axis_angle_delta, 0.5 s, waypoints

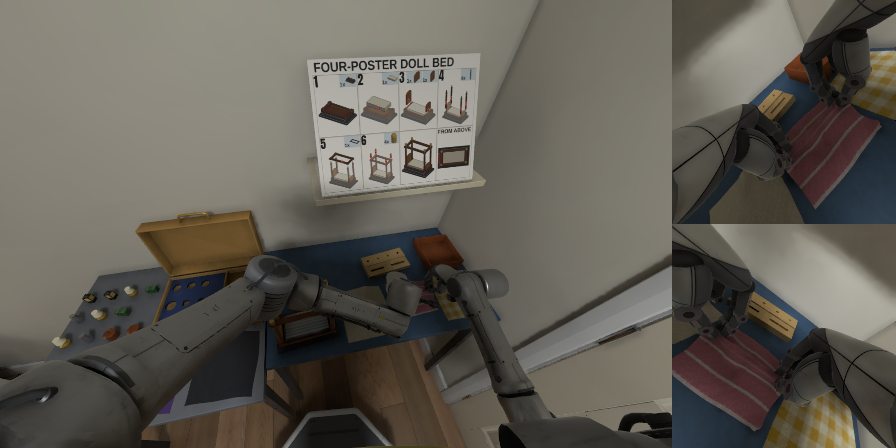R 520 -377 40, -1 6 -100, 98 21 0, 0, tips 18 48 131, 25 61 135, 7 59 134, -11 46 60. L 504 -246 40, -2 -5 -100, -98 18 1, 0, tips 19 -50 131, 25 -63 135, 6 -59 133, -11 -47 60. Base. Head -4 45. Camera 136 -8 784, 70 -5 -71, -7 -100 0

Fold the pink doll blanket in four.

right position: 1.0 0.1 2.4; rotation: 0.04 0.05 1.00 2.4; thumb: 0.1 1.3 -0.5; index: -0.2 -1.1 -0.4; middle: 0.0 -0.7 -0.4; ring: 0.0 -0.1 0.1
left position: 1.5 0.4 2.3; rotation: -0.18 -0.03 0.98 3.3; thumb: 0.0 -1.1 -0.4; index: -0.2 1.1 -0.4; middle: -0.1 0.5 -0.2; ring: 0.0 0.0 0.0
base: 0.0 0.0 0.0
